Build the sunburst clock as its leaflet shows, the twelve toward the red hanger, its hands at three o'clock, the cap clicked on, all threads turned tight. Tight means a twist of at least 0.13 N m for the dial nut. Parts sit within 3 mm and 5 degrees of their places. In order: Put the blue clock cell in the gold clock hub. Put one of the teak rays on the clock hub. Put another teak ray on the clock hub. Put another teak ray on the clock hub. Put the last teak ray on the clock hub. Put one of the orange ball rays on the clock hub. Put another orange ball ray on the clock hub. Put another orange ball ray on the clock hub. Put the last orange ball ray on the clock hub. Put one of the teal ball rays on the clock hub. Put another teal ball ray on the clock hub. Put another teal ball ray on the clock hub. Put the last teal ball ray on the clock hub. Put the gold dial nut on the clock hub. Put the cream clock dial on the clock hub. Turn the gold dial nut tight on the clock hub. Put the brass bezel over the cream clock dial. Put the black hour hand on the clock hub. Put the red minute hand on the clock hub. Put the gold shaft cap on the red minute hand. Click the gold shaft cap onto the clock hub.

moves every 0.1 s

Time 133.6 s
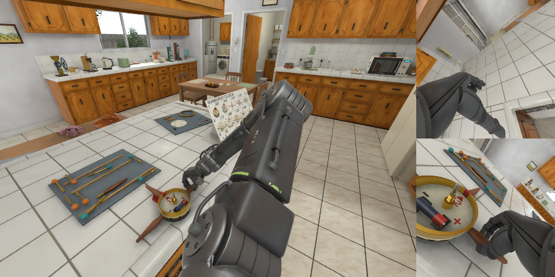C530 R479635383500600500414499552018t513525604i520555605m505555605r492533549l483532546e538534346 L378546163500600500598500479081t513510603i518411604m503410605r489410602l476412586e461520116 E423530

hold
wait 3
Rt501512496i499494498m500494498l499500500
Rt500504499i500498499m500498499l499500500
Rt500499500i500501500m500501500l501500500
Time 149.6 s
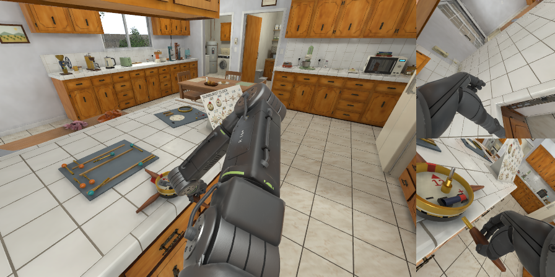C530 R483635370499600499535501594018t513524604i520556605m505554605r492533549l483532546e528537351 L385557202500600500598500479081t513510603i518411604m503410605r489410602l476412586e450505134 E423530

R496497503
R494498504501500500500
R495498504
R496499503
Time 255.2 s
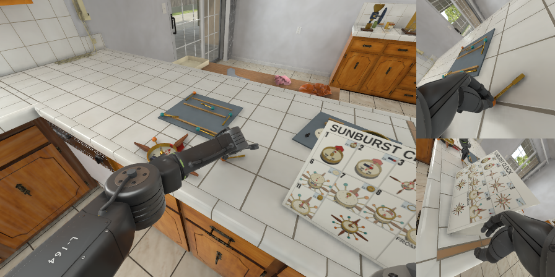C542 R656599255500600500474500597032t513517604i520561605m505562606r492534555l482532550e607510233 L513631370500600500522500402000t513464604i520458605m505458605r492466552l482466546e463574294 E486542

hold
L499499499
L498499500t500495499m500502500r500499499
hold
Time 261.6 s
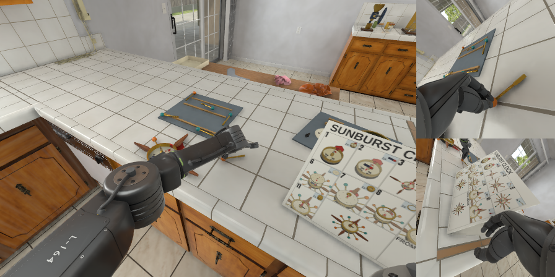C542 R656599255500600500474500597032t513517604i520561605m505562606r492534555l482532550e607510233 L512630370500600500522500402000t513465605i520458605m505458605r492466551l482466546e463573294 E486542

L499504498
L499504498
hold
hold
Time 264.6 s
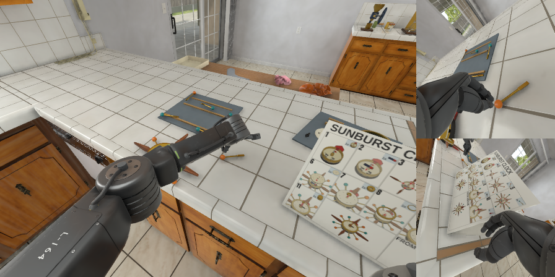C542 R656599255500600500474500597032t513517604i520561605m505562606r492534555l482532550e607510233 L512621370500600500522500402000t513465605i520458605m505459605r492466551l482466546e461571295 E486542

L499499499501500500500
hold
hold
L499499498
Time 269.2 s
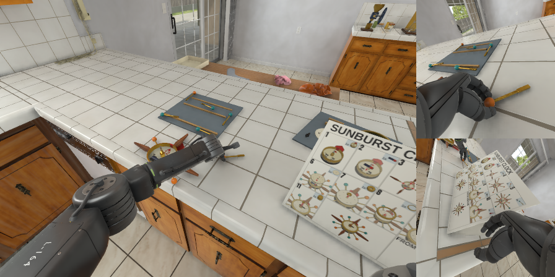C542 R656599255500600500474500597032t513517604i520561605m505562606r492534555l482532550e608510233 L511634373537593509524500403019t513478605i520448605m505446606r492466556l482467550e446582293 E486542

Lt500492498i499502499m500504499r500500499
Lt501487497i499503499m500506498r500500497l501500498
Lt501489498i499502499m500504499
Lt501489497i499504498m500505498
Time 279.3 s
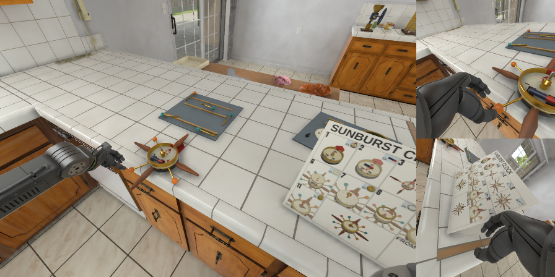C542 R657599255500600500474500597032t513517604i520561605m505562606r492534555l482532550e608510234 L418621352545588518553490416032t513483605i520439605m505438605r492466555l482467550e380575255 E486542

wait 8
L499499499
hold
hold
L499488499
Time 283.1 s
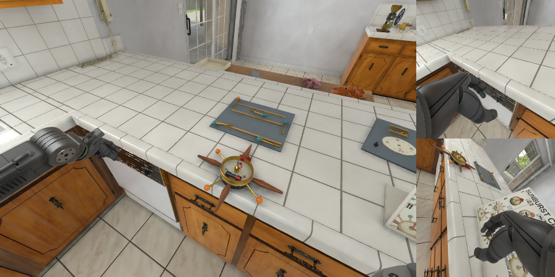C542 R657599255500600500474500597032t513517604i520561605m505562606r492534555l482532550e609510233 L419610351545587518553489416032t513483605i520439605m505438605r492466555l482467550e379571255 E486542

B515527499
B510518499
B505508500
B506503506
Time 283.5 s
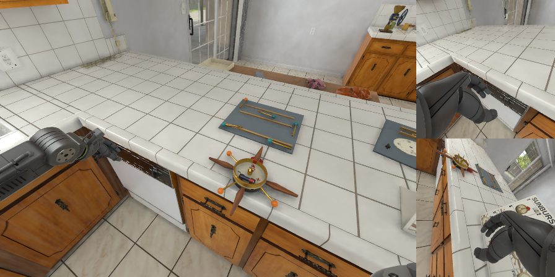C542 R658599255500600500474500597032t513517604i520561605m505562606r492534555l482532550e610510233 L419610351545587518553489416032t513483605i520439605m505438605r492466555l482467550e380571255 E486542

B515506518
B528513532
B540518545
B548522554
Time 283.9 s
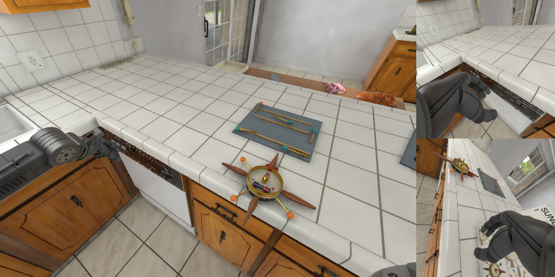C542 R656600256499600500474500597032t513517604i520561605m505562606r492534555l482532550e606510236 L417609352544588518553490416032t513483605i520439605m505438605r492466555l482467550e376571257 E486542

B552525559
B553525560
B549523557
B542520549
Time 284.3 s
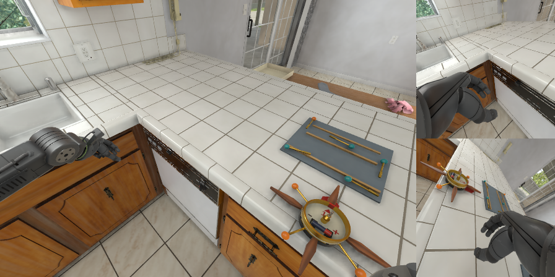C542 R657599255500600499474501597032t513517604i520561605m505562606r492534555l482532550e609510232 L418610351545588517553489416032t513483605i520439605m505438605r492466555l482467550e379571254 E486542

B533515537
B521509524
B508503511
B502497511
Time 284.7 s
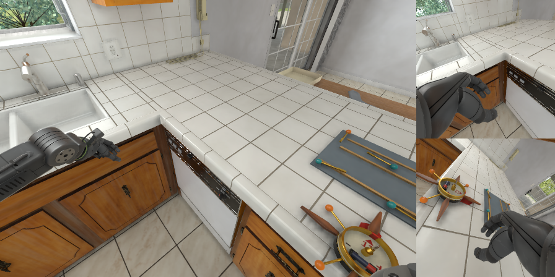C542 R658599254500600499474501597032t513517604i520561605m505562606r492534555l482532550e610510232 L419610351545587517553489416032t513483605i520439605m505438605r492466555l482467550e380570253 E486542

B503491523
B506486539
B509482551
B512478562
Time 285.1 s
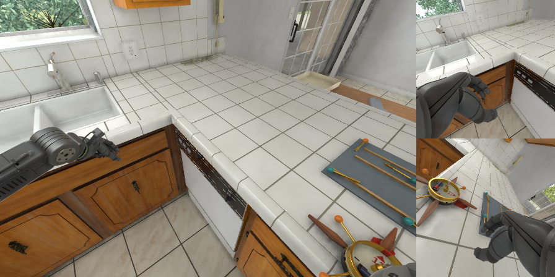C542 R657599256500600500474500597032t513517604i520561605m505562606r492534555l482532550e608510235 L418610352545588518553490416032t513483605i520439605m505438605r492466555l482467550e378571256 E486542

B513476568
B513476571
B512477569
B511478563
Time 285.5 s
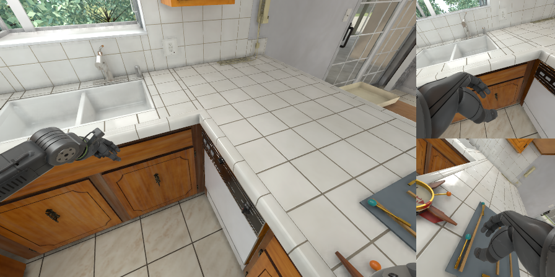C542 R657600255500600500474500597032t513517604i520561605m505562606r492534555l482532550e608510234 L418610352545588518553490416032t513483605i520439605m505438605r492466555l482467550e378571255 E486542

B509481554
B507486542
B505491527
hold
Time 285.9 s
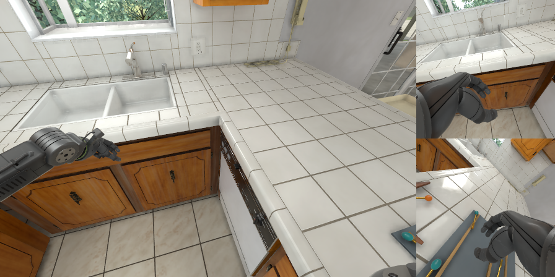C542 R657600255500600499474501597032t513517604i520561605m505562606r492534555l482532550e608510233 L418610351545588518553490416032t513483605i520439605m505438605r492466555l482467550e378571254 E486542

hold
hold
hold
hold
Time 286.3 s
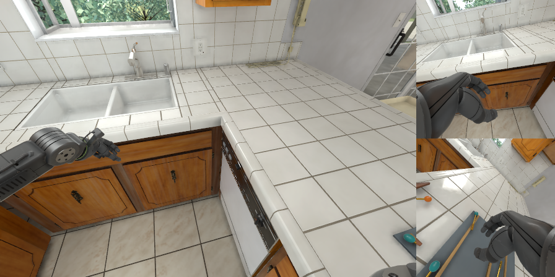C542 R657599255500600500474500597032t513517604i520561605m505562606r492534555l482532550e609510234 L418610352545587518553490416032t513483605i520439605m505438605r492466555l482467550e379571256 E486542

hold
hold
hold
hold
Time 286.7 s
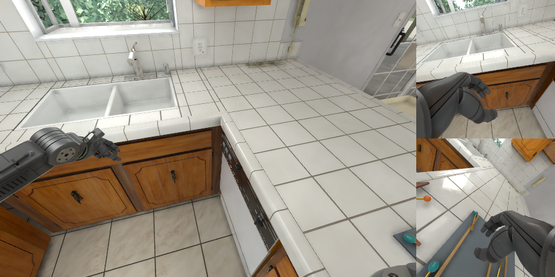C542 R657599255500600500474500597032t513517604i520561605m505562606r492534555l482532550e608510234 L418610352545588518553490416032t513483605i520439605m505438605r492466555l482467550e378571255 E486542

E492498
E472494
E441488
E408482
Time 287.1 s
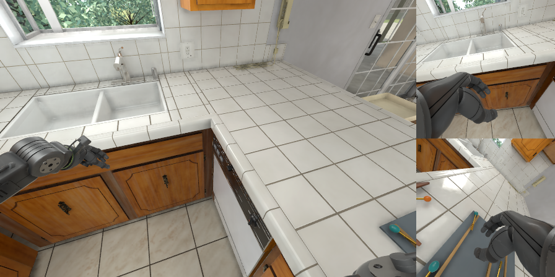C541 R654600271500600500465500594032t513517604i520561605m505562606r492534555l482532550e608511245 L407610343543588522561490422032t513483605i520439605m505438605r492466555l482467550e376571243 E480541

E380476
E362472
E355470
E361471
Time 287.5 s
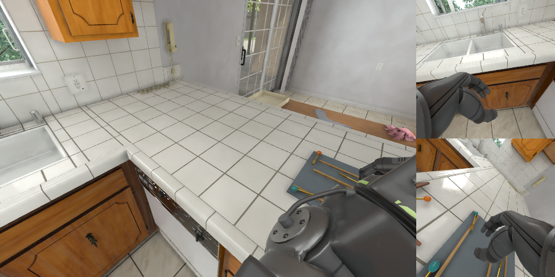C534 R609602346500600500421500561032t513517604i520561605m505562606r492534555l482532550e584513299 L361613277525588541593490466032t513483605i520439605m505438605r492466555l482467550e388573176 E448534

E379475
E408481
E444489
hold
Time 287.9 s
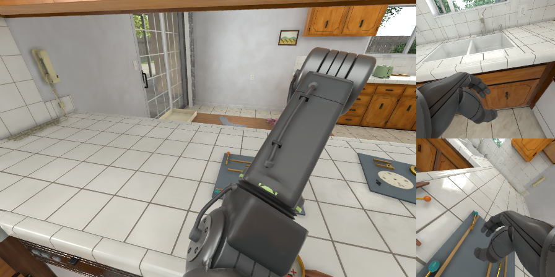C529 R548604382500600500402500521032t513517604i520561605m505562606r492534555l482532550e545515329 L354614213504588548599490510032t513483605i520439605m505438605r492466555l482467550e422575133 E422529

hold
hold
hold
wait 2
R498494506499506501500t500498501i500502501m501501500
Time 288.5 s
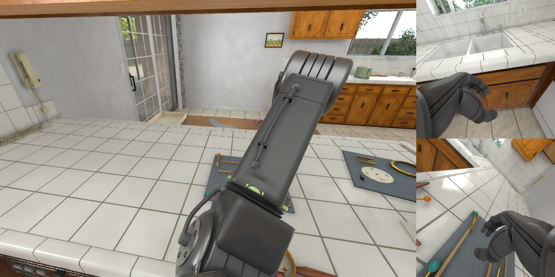C529 R543604384500600500401500517032t513517604i520561605m505562606r492534555l482532550e542515330 L355615208503588548599490513032t513483605i520439605m505438605r492466555l482467550e426575131 E420529

R495489513497513502500
R491483523495522503500t500499500
R488479530494528505500
R486480535494533506500
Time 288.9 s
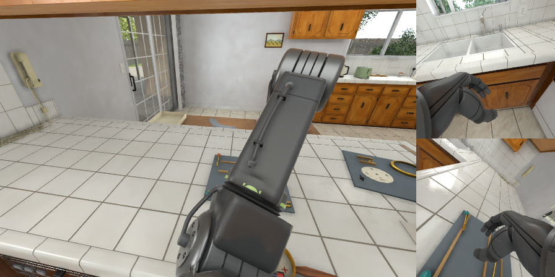C529 R540600390497600495407499537035t513516604i520563606m506563606r492534555l482532550e539514332 L355615208503588548599490513032t513483605i520439605m505438605r492466555l482467550e426575131 E420529

R485483538495535507500
R484487540496535508500
R484490541496535508500
R483494542497536509500
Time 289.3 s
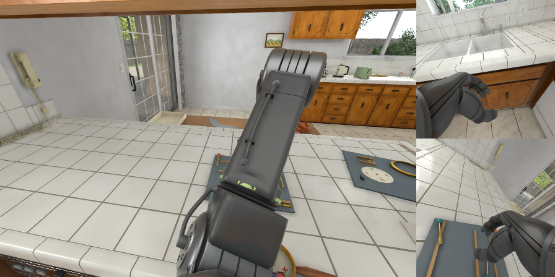C529 R534595403487599492428496569035t513516604i520563606m506563606r492534555l482532550e534514335 L355615208503588548599490513032t513483605i520439605m505438605r492466555l482467550e426575131 E420529

R483496542498536509500
R483498542499536509500
R483499542500536509500
R483501541501536509500
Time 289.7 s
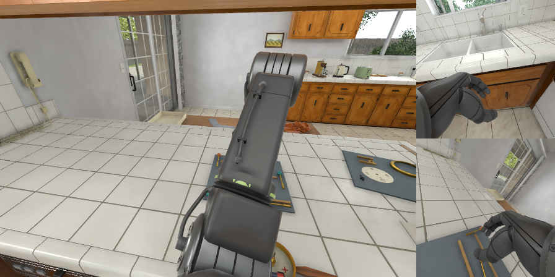C529 R528594417475597497462493592035t513516604i520563606m506563606r492534555l482532550e529515339 L355615208503588548599490513032t513483605i520439605m505438605r492466555l482467550e426575131 E420529

R483505539502536509500
R484509536502536509500
R485513533503535509500
R487516529504533508500
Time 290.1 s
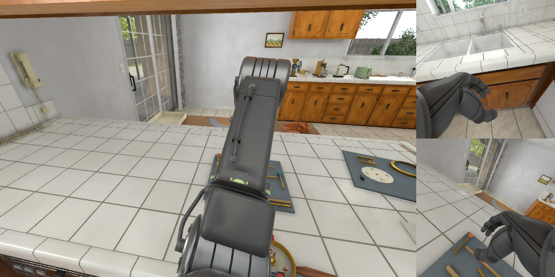C529 R522596430466594510501490599035t513516604i520563606m506563606r492534555l482532550e524518342 L355615207503588548599490513032t513483605i520439605m505438605r492466555l482467550e426575131 E420529

R490519525505531507500
R492521519504529506500e549534497
R493522513503525505500e561548495
R494520511503522504500e551552497
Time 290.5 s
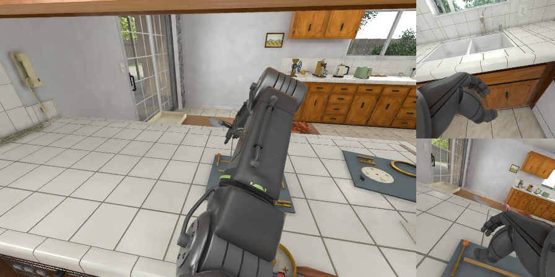C529 R519603438465590525534487593035t513516604i520563606m506563606r492534555l482532550e535526343 L355615207503588548599490513032t513483605i520439605m505438605r492466555l482467550e426575130 E420529

R493519511504521504500e530549504
R492525513505525504500
R490533515506529504500
R490539515508533504500
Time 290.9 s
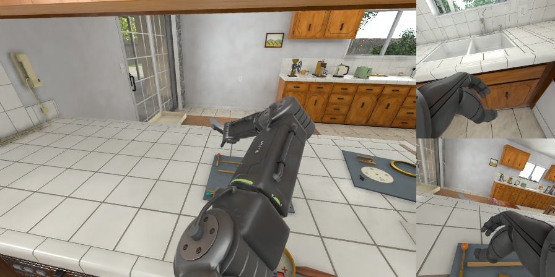C529 R516612442470588537559486580035t513516604i520563606m506563606r492534555l482532550e541542346 L355615208503588548599490513032t513483605i520439605m505438605r492466555l482467550e426575131 E420529

R490540515509533504500
R491535512508529503500
R493527509507524502500
R496517505504515500500
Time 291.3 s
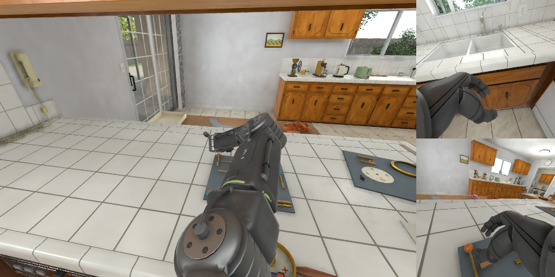C529 R514624447481583553582484555035t513516604i520563606m506563606r492534555l482532550e531554353 L355615207503588548599490513032t513483605i520439605m505438605r492466555l482467550e426575130 E420529

R499508502502508500500
hold
hold
hold
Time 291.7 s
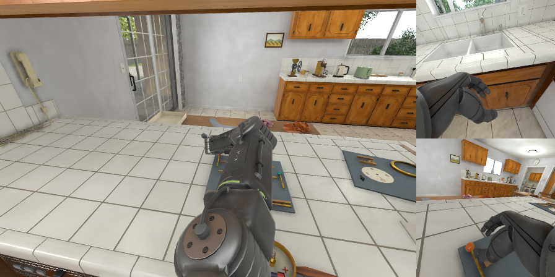C529 R513626448485582556586483549035t513516604i520563606m506563606r492534555l482532550e527556354 L355615207503588548599490513032t513483605i520439605m505438605r492466555l482467550e426575130 E420529

hold
hold
R499508504
R498517509500501500500
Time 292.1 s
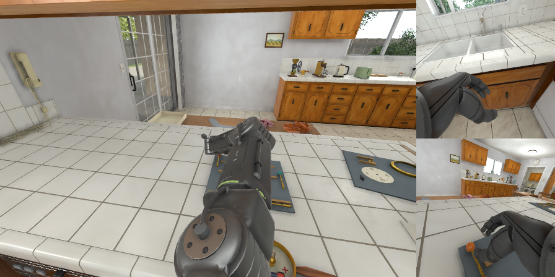C529 R513627449485582555586483549035t513516604i520563606m506563606r492534555l482532550e526556355 L355615207503588548599490513032t513483605i520439605m505438605r492466555l482467550e426575131 E420529

R497523513
R496523515
R496520514
R497516511
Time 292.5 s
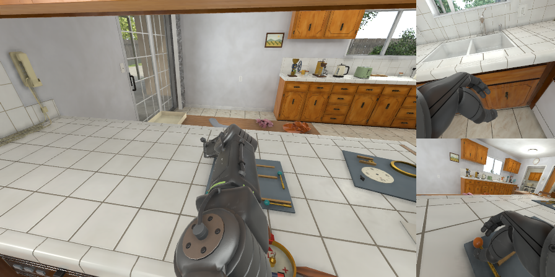C529 R512635454485582555586483548035t513516604i520563606m506563606r492534555l482532550e516563357 L355615207503588548599490513032t513483605i520439605m505438605r492466555l482467550e426575130 E420529

R498510507501500500500
hold
hold
hold
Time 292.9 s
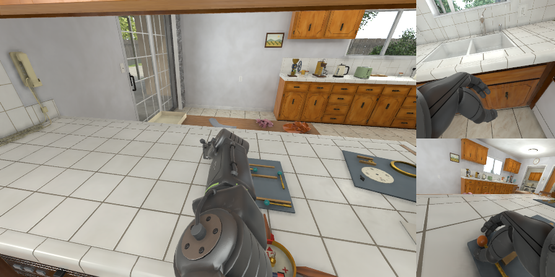C529 R511637456485582556586483548035t513516604i520563606m506563606r492534555l482532550e511566357 L355615207503588548599490513032t513483605i520439605m505438605r492466555l482467550e426575130 E420529

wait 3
Rt500505500i500493499m500494499
hold
hold
Rt500503500i500496500m500495500
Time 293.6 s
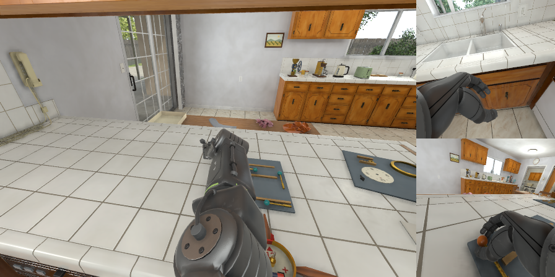C529 R511637456485582556586483548025t513520604i520557605m506557605r492534555l482532550e511566357 L355615207503588548599490513032t513483605i520439605m505438605r492466555l482467550e426575130 E420529

Rt500503500i500496500
Rt500503500m500496500
Rt500503500i500496500m500495500
Rt500504500i500496500
